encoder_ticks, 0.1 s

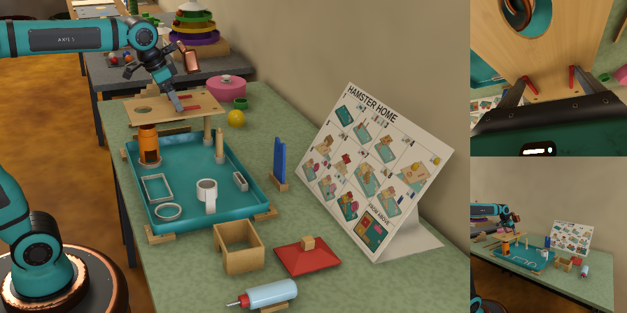R joints 14 -22 116 -2 64 7, 504 -113 184, 36 -11 -93, 34 94 1, 98. Base. Camera -215 -1269 739, 56 68 -48, 77 -64 0
2203,1802,3369,2029,2772,2123,98,0,0,2048

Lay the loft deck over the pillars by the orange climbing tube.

2252,1800,3390,2043,2750,2072,86,0,0,2048
